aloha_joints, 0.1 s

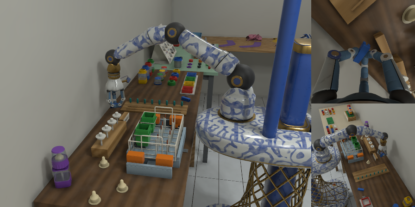R joints 16 57 17 64 -15 61 -119, 654 -79 72, 1 1 -100, -49 87 0, 10, tips 0 -19 145, 5 8 142, -5 8 142. Torso joints 584. Base. Camera 121 1182 686, 23 -88 -41, -97 -24 -1
[0.287, 0.989, 0.292, 1.122, -0.270, 1.058, -2.079, 0.07, 0.000, -0.019, 0.145, 0.005, 0.008, 0.142, -0.005, 0.008, 0.142, 0.584, 0.000, 0.000, 0.000]

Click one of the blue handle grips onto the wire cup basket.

[0.257, 0.830, 0.272, 1.284, -0.218, 1.057, -2.016, 0.22, 0.000, 0.015, 0.123, -0.024, -0.014, 0.111, 0.024, -0.015, 0.110, 0.584, 0.000, 0.000, 0.000]
